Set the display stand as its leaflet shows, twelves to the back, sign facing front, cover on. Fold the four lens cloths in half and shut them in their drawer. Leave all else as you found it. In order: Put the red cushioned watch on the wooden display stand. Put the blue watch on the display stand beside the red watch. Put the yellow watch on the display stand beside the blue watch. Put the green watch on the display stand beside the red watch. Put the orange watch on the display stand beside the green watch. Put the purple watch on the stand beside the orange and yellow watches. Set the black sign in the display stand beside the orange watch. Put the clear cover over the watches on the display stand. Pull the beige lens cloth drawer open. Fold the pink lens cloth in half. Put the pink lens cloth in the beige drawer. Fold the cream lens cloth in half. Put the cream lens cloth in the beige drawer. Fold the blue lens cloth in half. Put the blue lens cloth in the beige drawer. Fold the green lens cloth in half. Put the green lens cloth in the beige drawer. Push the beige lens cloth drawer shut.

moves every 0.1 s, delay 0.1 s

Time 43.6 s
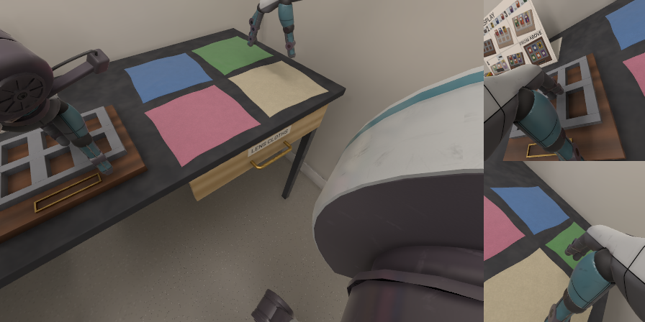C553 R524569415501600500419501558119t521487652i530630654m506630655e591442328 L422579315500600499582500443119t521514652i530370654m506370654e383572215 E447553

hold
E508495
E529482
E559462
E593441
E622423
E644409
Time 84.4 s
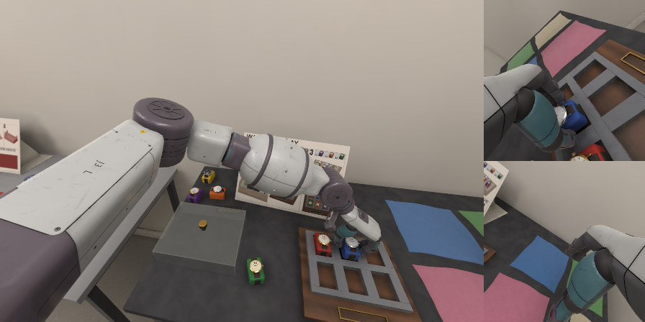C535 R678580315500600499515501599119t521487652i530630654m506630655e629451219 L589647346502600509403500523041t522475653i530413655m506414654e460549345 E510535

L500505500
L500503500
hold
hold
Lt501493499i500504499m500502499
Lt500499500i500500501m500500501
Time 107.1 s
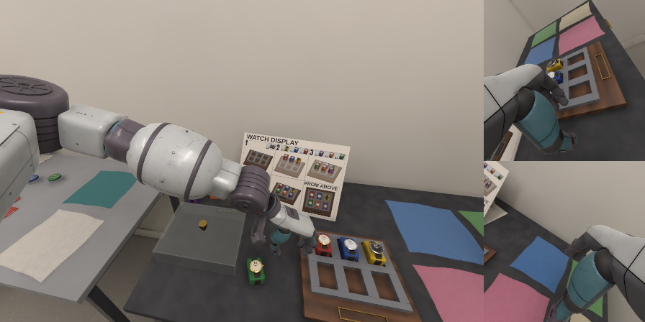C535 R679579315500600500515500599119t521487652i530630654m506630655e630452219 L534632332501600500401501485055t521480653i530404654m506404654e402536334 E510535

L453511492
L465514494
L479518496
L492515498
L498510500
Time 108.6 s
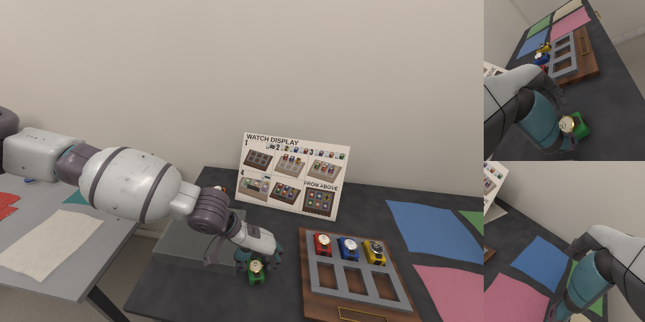C535 R678579315500600499515501599119t521487652i530630654m506630655e629451219 L514645327500600500401500485055t521480653i530404654m506404654e384543325 E510535

L501517501
L501515500
L501510500
L500506500
hold
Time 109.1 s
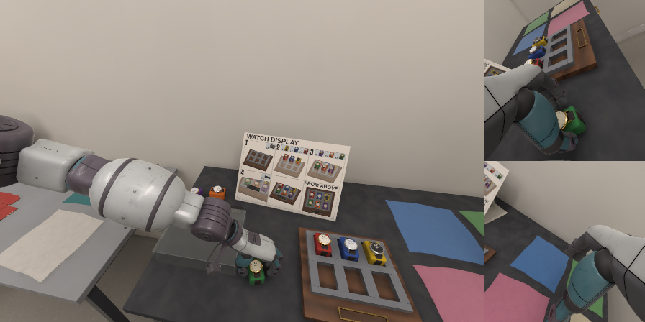C535 R678579315500600499515501599119t521487652i530630654m506630655e629451219 L514653327500600500401500485055t521480653i530404654m506404654e385549325 E510535

hold
L500500500
hold
Lt500498500i499501500m500501500
Lt500495500i499505500m500504500
hold
Lt500496500i500504500m500504500
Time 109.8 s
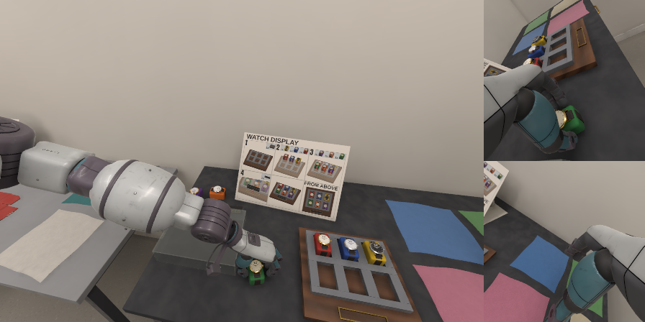C535 R678579315500600499515501599119t521487652i530630654m506630655e629451219 L514654327500600500401500485050t521477653i529407654m506407654e385550325 E510535

Lt500502500i500504500m500504500
Li500504500m500504500
Li500504500m500504500
Li500504500m500504500
Li500504500m500504500
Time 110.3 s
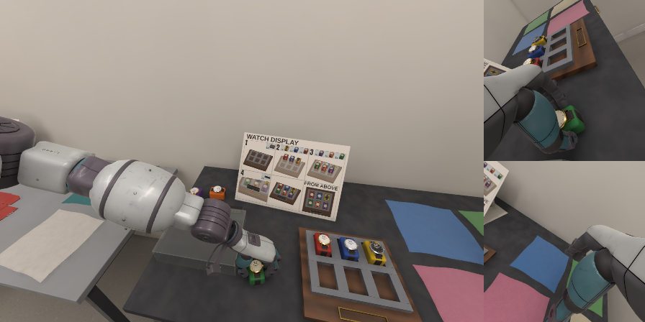C535 R678579315500600499515501599119t521487652i530630654m506630655e629451219 L514654327500600500401500485045t521479653i529413654m506413654e385550325 E510535

Li500499500m500504500
Lt500494500i500501500m500499500
Lt501489499i500504499m500500499
Lt501486498i500507498m500501499
Lm500503499
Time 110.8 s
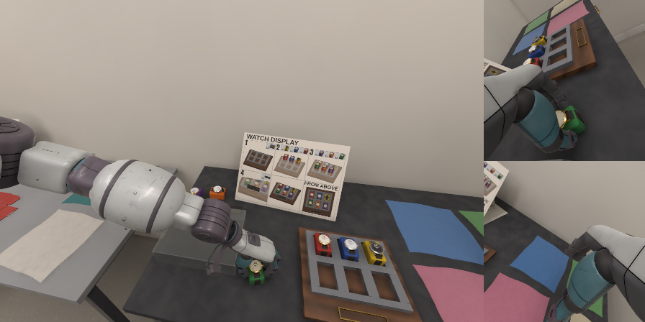C535 R678579315500600499515501599119t521487652i530630654m506630655e629451219 L514654327500600500401500485042t522477653i529414654m506414654e385550325 E510535

Lt500488498i500509498m500505499
hold
hold
L500497500
L500493500
L500483500
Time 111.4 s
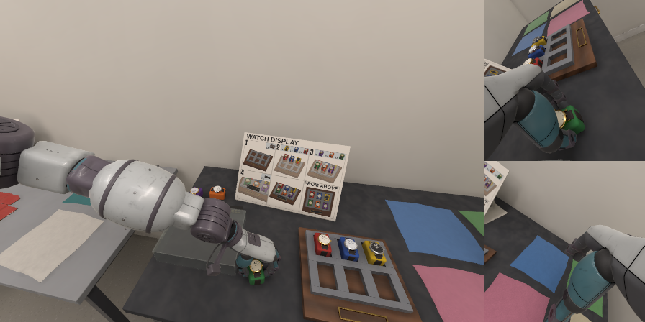C535 R678579315500600499515501599119t521487652i530630654m506630655e629451219 L514653327500600500401500485041t521476653i530415654m506414654e385550325 E510535

L500475500e499479499
L500470500
L501470500
L507473499500501501500
L516477498500503500500
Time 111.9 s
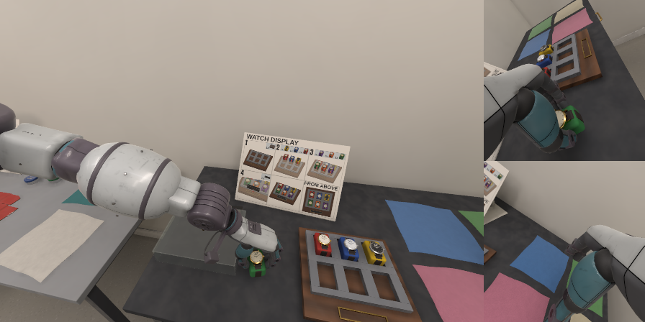C535 R678579315500600499515501599119t521487652i530630654m506630655e629451219 L514640327500600500401501485041t521476653i530415654m506414654e384541324 E510535

L530486497500506500500e531487516
L543494496500508500500e546489524
L550498494500508500500e555494525
L551500494500508500500e555497523
L551497495500509500500
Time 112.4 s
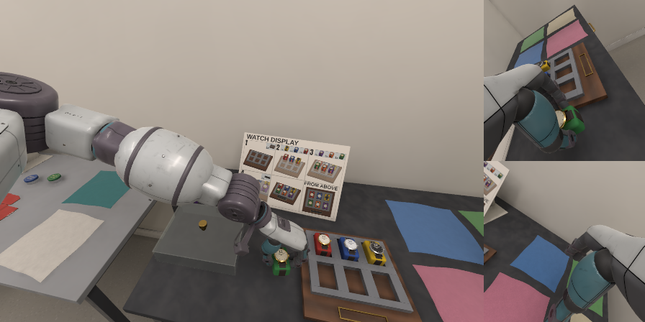C535 R678580315500600499515501599119t521487652i530630654m506630655e629452219 L533635326500600500400500496041t521476653i530415654m506414654e401535334 E510535

L550499493499509500500
L550497495500509499500
L549499495500508499500e551500510
L542504495500507499500e544503507
L533508496501505499500
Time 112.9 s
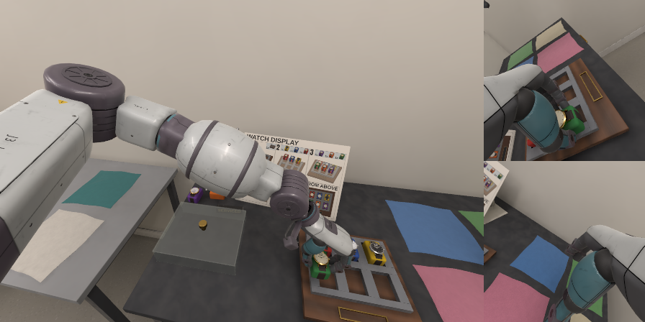C535 R678579315500600499515501599119t521487652i530630654m506630655e629451219 L560634324500600499401500512041t521476653i530415654m506414654e429533343 E510535

L517515498501503499500
L505518500500501499500
L499514501
L499508500
hold
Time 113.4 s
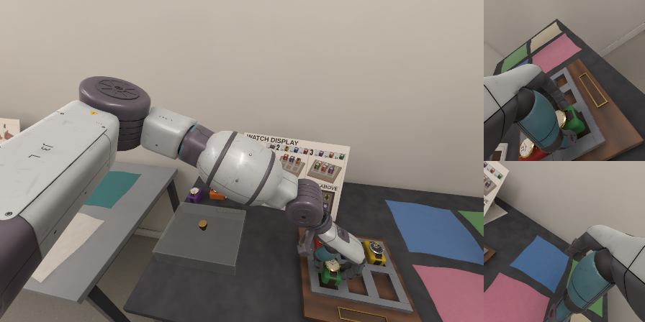C535 R678580315500600499515501599119t521487652i530630654m506630655e630452219 L566641323500600500401500516041t521476653i530415654m506414654e439539345 E510535

L500502499
L500500500
hold
hold
L500501500
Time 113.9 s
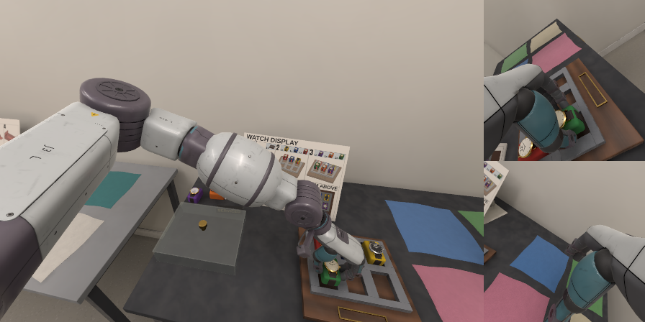C535 R678580315500600499515501599119t521487652i530630654m506630655e630452219 L566642323501600500401501516041t521476653i530415654m506414654e439540345 E510535

L500502500
L501504501
L501507501
L501509501e504503501
L500510501
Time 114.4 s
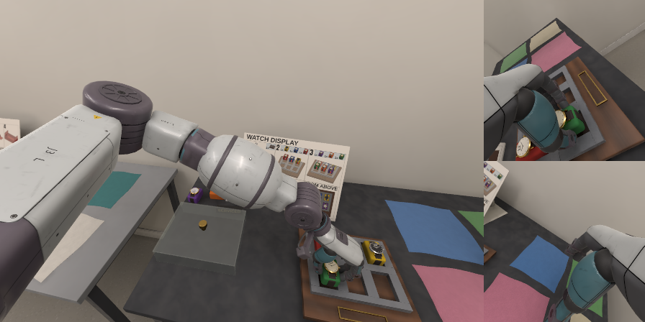C535 R678580315500600499515501599119t521487652i530630654m506630655e630452219 L566644324500600500401501516041t521476653i530415654m506414654e439541345 E510535

L500509501
L500509500
L500506500
L500504500
hold
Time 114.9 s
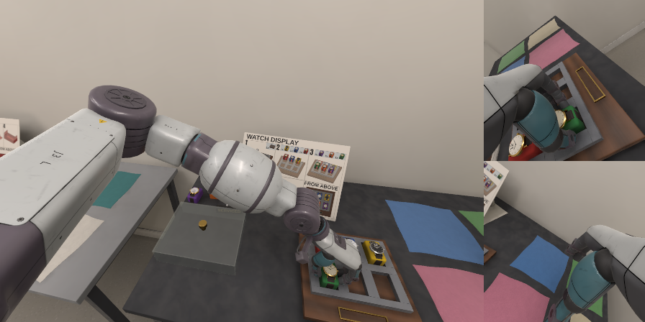C535 R678579315500600499515501599119t521487652i530630654m506630655e629451219 L566648324501600500401501516041t521476653i530415654m506414654e441543345 E510535

hold
Lt501491499i500506499m500503499
Lt500497500i500502500m500501500
Lt500501500i500499500m500499500
hold
Lt500501500i500499500m500499500
L500501500i500499500m500499500
Lt500503500i500497500m500497500
Lt500505500i500492500m500492500
hold
Lt500501500
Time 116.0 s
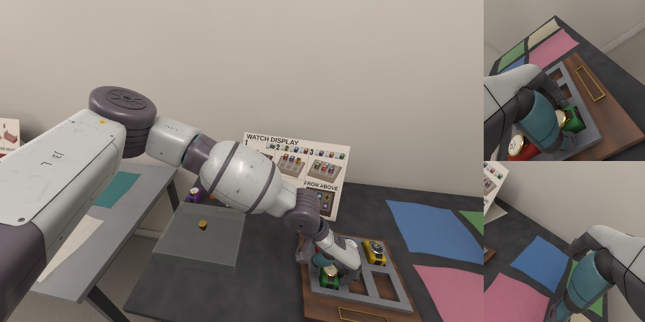C535 R678579315500600499515501599119t521487652i530630654m506630655e629451219 L566648324500600500401501516051t521481653i530409654m506409654e441544345 E510535

Lt500498500
hold
hold
L500498500t500499500
L500494500
L500486500
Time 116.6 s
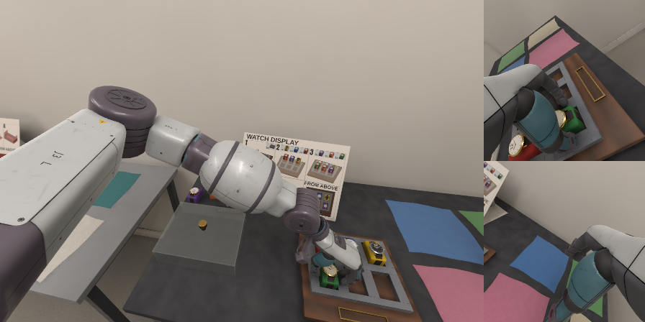C535 R678579315500600499515501599119t521487652i530630654m506630655e629451219 L566648324501600500401501516055t521480653i530405654m506405654e441543345 E510535

L500480500e498484499
L500476500
L499476500500501500500
L494478503500502500500
L487480509500504500500i500499500m500499500
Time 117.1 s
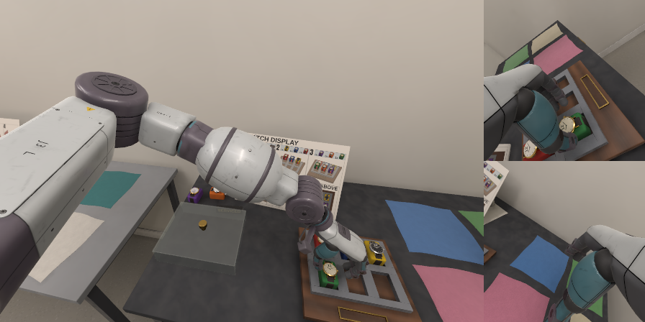C535 R678579315500600499515501599119t521487652i530630654m506630655e629451219 L566637324501600500401501517055t521480653i530405654m506405654e439537345 E510535

L474486518500507500500
L463492524500510500500t500501500i500499500m500499500
L457494528500511500500i500499500e454517492
L456495529499511501500i500499500m500499500e457517491
L457494529499512501500e461516490
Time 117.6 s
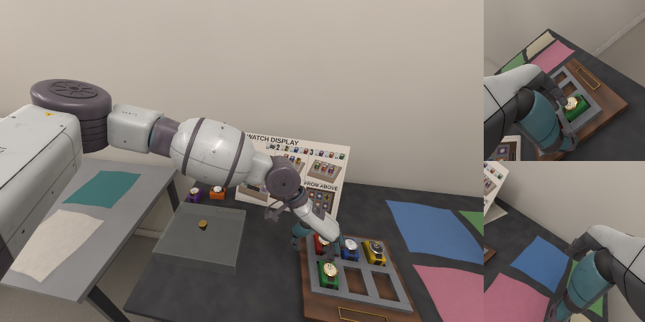C535 R678579315500600499515501599119t521487652i530630654m506630655e630452219 L550631334501600501405501531057t521481653i530404654m506404654e422539341 E510535

L457496528499512501500t500501500i500499500m500499500e465517490
L458494529500512501500e468512489
L457495528500512501500t500501500i500499500m500499500e472510489
L457494529500512501500i500499500e476507490
L456495529500512501500t500501500i500499500m500499500e479505491
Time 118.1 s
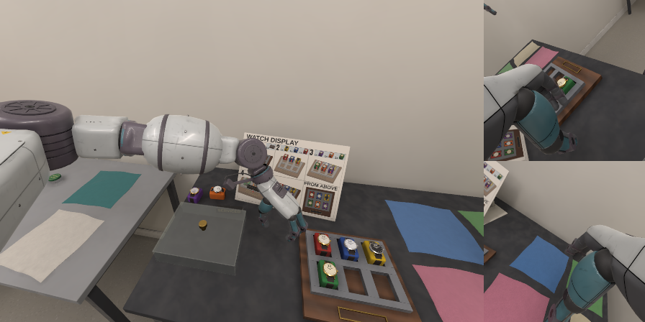C535 R678580315500600499515501599119t521487652i530630654m506630655e630452219 L527628347501600500414501551059t521482653i530403654m506402654e403546335 E510535

L456495529500512501500i500499500e482503492
L458494529500512501500t500501500i500499500m500499500e485501493
L461497530500512502500e492502496
L465499532500514502500e499502499
L471502535500516501500e508503504
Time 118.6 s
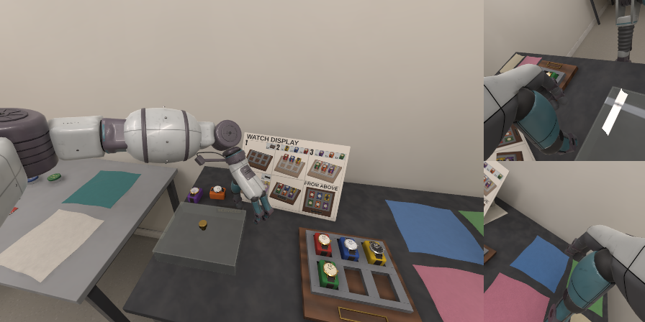C535 R678579315500600499515501599119t521487652i530630654m506630655e630451219 L505625362502600500427501568061t521482653i530401654m506401654e393548330 E510535

L476505537500517500500e515504507
L478507538501518501500
L478505539501518501500
L479506537501518501500
L479506538501518500500e526502511
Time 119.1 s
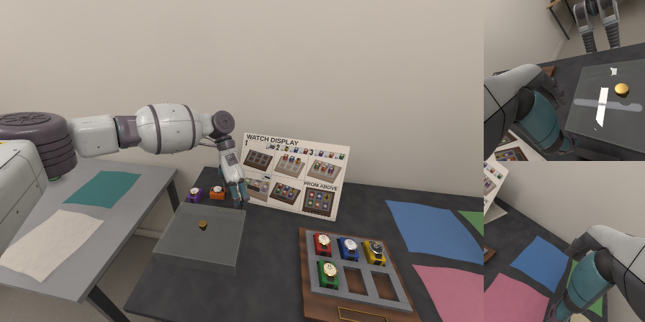C535 R678580315500600499515501599119t521487652i530630654m506630655e630452219 L491627380503600500452502588061t521483653i530401654m506401654e400551334 E510535

L479505538501519500500e528499511
L478506539502519501500e530500511
L478506539502518501500e531502510
L479506538502518501500e533502510
L479506537502518501500e536503510
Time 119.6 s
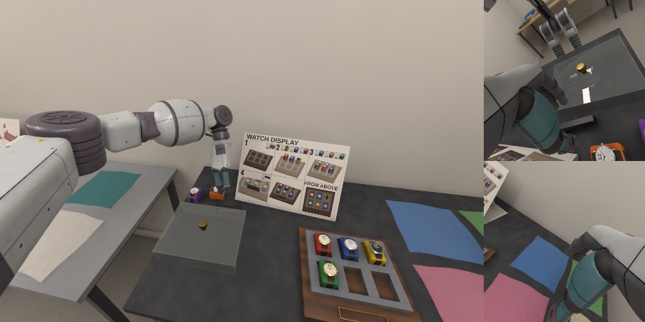C535 R678579315500600499515501599119t521487652i530630654m506630655e629451219 L479629399506600499483502598061t521483653i530401654m506401654e413553339 E510535

L480507535502517501500e536504509
L485512527501512501500e531506506
L491520516501508502500
L496525508
L498525503
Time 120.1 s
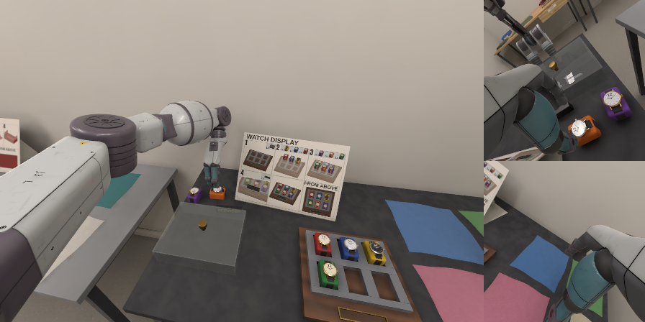C535 R678579315500600499515501599119t521487652i530630654m506630655e629451219 L471636412507600498505501600061t521483653i530401654m506401654e429556343 E510535

L500520500
L500511500
hold
L500501500
hold
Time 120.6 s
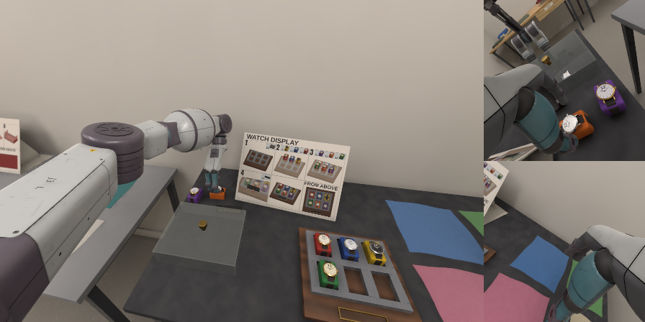C535 R678579315500600499515501599119t521487652i530630654m506630655e629451219 L471643412505600499505500600061t521483653i530401654m506401654e432561343 E510535

hold
L500502500
L500505500
L501512499500501500500
L501517499
L500521498500501500500e506508499
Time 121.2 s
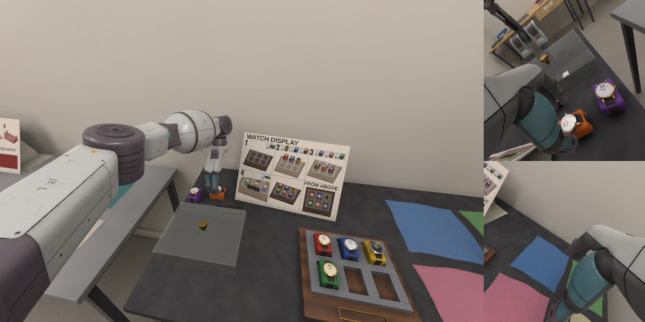C535 R678579315500600499515501599119t521487652i530630654m506630655e629451219 L471645412505600499506500600061t521483653i530401654m506401654e432562343 E510535

L500520499e505507499
L500514499e504506500
L500509499
hold
hold
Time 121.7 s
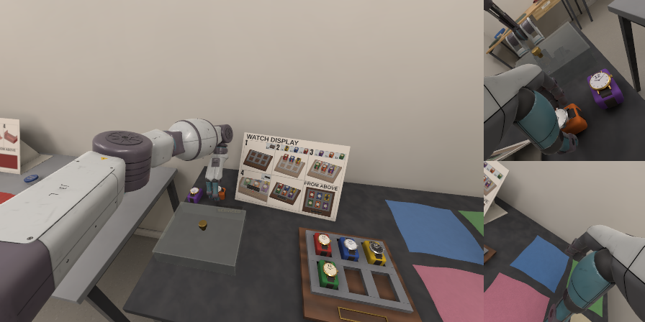C535 R678579315500600499515501599119t521487652i530630654m506630655e629451219 L471653411505600499507500600061t521483653i530401654m506401654e435566343 E510535

hold
hold
Lt500498500i500502500m500501500
Lt500495500i500505500m500505500
hold
Lt500495500i500505500m500505500
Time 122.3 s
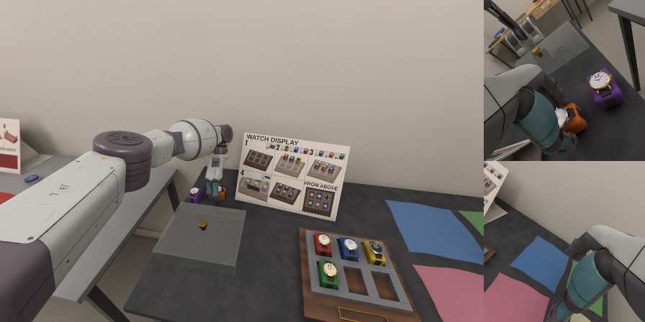C535 R678579315500600499515501599119t521487652i530630654m506630655e630451219 L471653411505600499507500600055t521480653i530405654m506404654e435566343 E510535

Lt500496500i500505500m500505500
Lt500496500m500505500
Lt500501500i500504500m500505500
Li500504500m500505500
Li500504500m500499500
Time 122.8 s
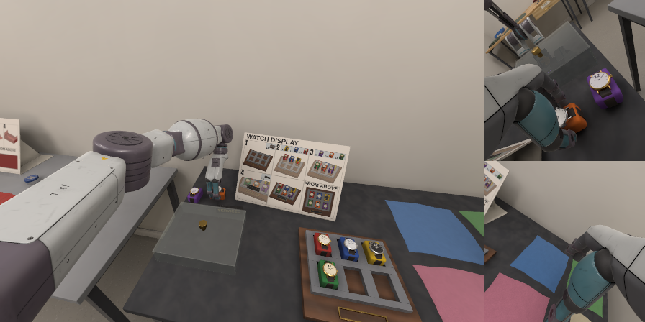C535 R678579315500600499515501599119t521487652i530630654m506630655e630451219 L471653411505600499507500600045t521477653i530411654m506411654e435566343 E510535

Li500504500m500498500
Lt500497500i500501500m500501500
Lt501492499i500503499m500504499
Lt501488498i500505499m500505499
Lt501487498i500507498m500504499
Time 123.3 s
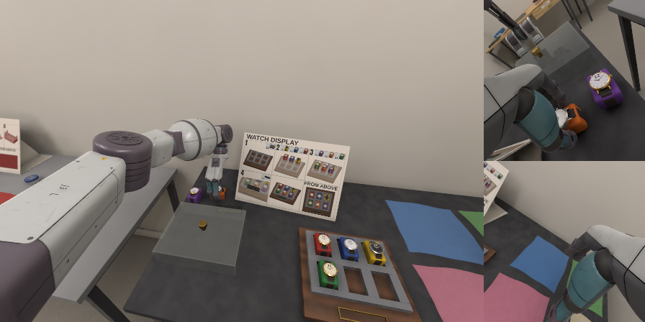C535 R678579315500600499515501599119t521487652i530630654m506630655e630451219 L471653412505600499507500600043t521476653i530413654m506413654e435566343 E510535

L500497500i500508498m500505499
L500492500
L500481500
L500472500
L500466500
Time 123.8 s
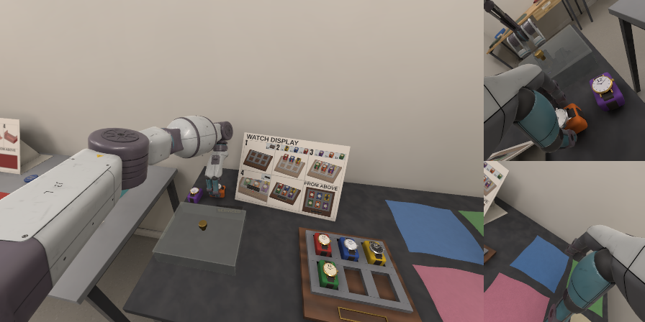C535 R678579315500600499515501599119t521487652i530630654m506630655e629451219 L471648411505600499507500600041t521475653i530414654m506413654e433564343 E510535

L500466499e491480501
L500466499e491480501
L502468497500499500500e489482500
L508477486500494500500e481488498
L514485476499488500500e473491494
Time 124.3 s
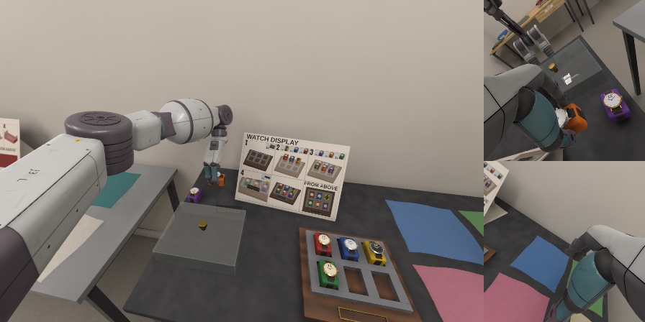C535 R678579315500600499515501599119t521487652i530630654m506630655e629451219 L472631410505600500505500600041t521476653i530414654m506413654e427554343 E510535

L518492468499484499500e468495493
L520495464499482499500
L521495462499482499500
L522494462499482499500
L522495462499482499500e470498489
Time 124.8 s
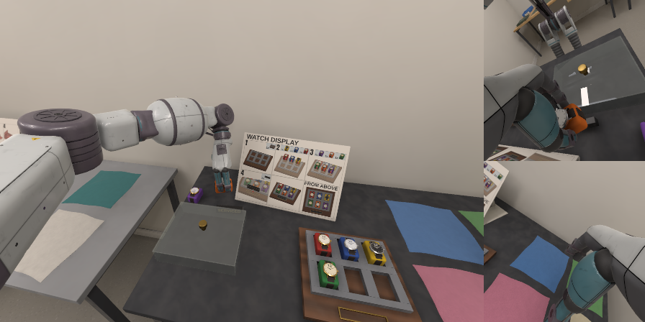C535 R678579315500600499515501599119t521487652i530630654m506630655e630451219 L482627394504600502477499597041t521476653i530414654m506413654e412551338 E510535

L522495462499481498500e472497489
L522496462499481498500e473498489
L522496462499481498500e475499489
L521497462499482499500e477499489
L522494464499482498500e480497490
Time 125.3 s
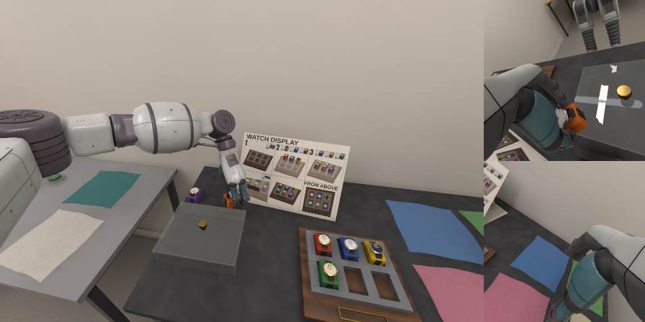C535 R678579315500600499515501599119t521487652i530630654m506630655e630452219 L494625375503600503446499584041t521476653i530414654m506413654e398550333 E510535

L525495464499483498500e484497492
L528498465499483499500e490497495
L536499469500486499500e502497501
L542501474500488498500e512498506
L546502476500489498500e518498509
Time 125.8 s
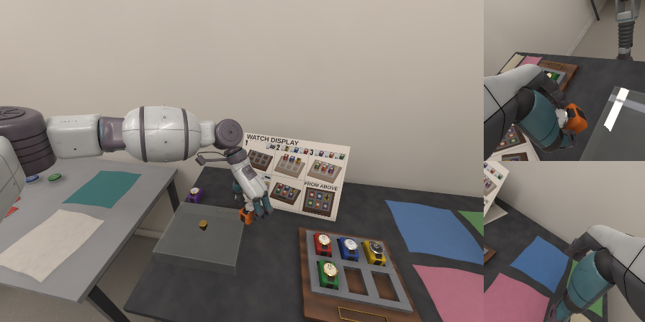C535 R678579315500600499515501599119t521487652i530630654m506630655e630452219 L510624358502600504425499566041t521476653i530414654m506413654e393547330 E510535

L547502476499489499500e523497511
L548501476500489499500e527494512
L547502475500490499500e529493512
L547501475500490499500e530491511
L547501475500489499500e534489511
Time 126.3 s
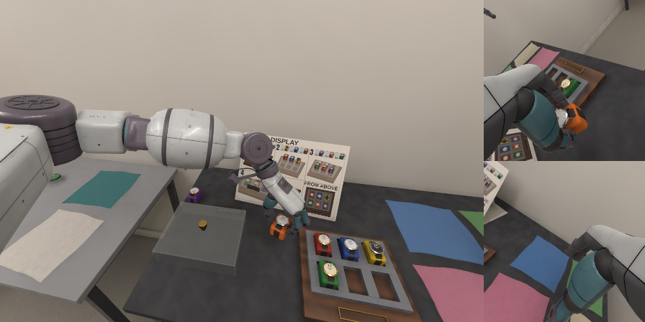C535 R678579315500600499515501599119t521487652i530630654m506630655e629451219 L534625346502600504413499550041t521476653i530414654m506413654e405544336 E510535

L547501476500489499500e537486511
L547503475500490499500e540484510
L547502476501490498500e544481508
L548501476501489499500e547478506
L547502475500489499500t499488498i500507499e550479505
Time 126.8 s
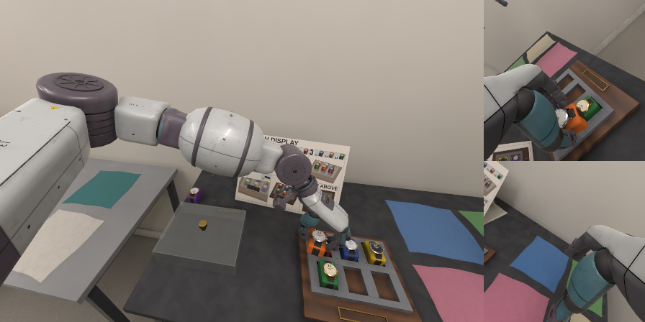C535 R678579315500600499515501599119t521487652i530630654m506630655e629451219 L559626335501600505405500533041t521476653i530414654m506413654e426536342 E510535

L547502475500490499500e553477502
L546503477501490499500
L544502479501490499500
L533510483500493499500
L521515490501496499500
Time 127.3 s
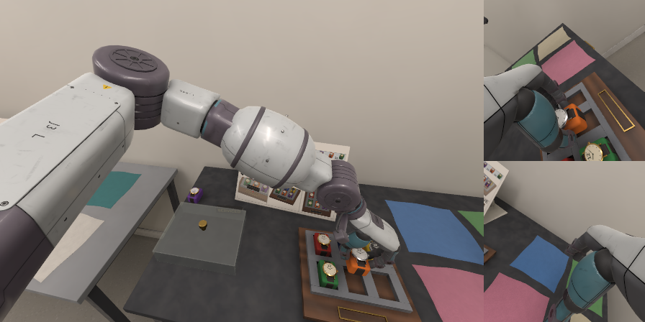C535 R678580315500600499515501599119t521487652i530630654m506630655e629451219 L582627324500600505401499515041t520475653i530414654m506413654e452526344 E510535

L509521496501498499500e514512501
L502524499e506515502
L499525500e503517502
L500522501e501516502
L501516500e502512501
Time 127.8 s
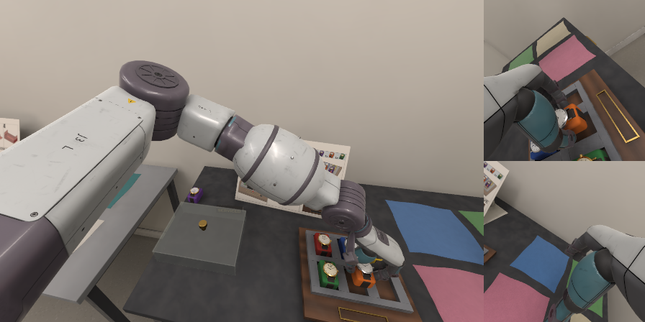C535 R678579315500600499515501599119t521487652i530630654m506630655e630451219 L586638322501600505401500512041t520475653i530414654m506413654e460532344 E510535

L501510500t501488498e501508501
Le500502500
hold
hold
hold
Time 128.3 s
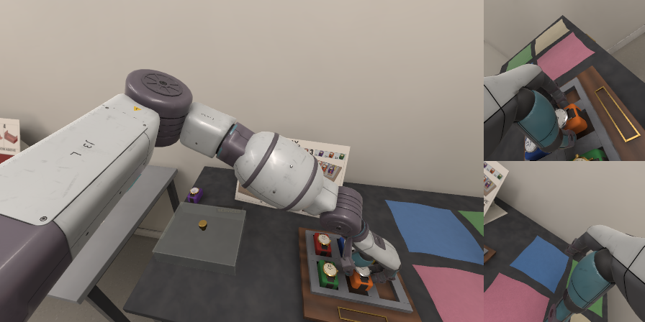C535 R678579315500600499515501599119t521487652i530630654m506630655e629451219 L586642323501600506401500512041t520475653i530414654m506413654e461536345 E510535

hold
L500500500
hold
L500501499
L500503499
L500506500e497511501
L500508500500501500500e495518502
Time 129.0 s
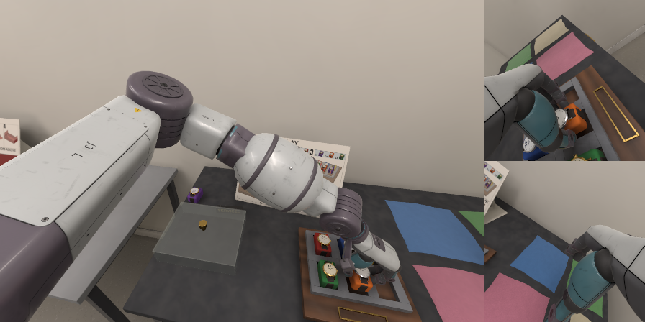C535 R678579315500600499515501599119t521487652i530630654m506630655e630451219 L586643322501600506401500512041t520475653i530414654m506413654e461537345 E510535

L500509500e494520502
L500509500e496517501
L500508501t502488498e498511500
L500508500e499507500
L500505500e500504500
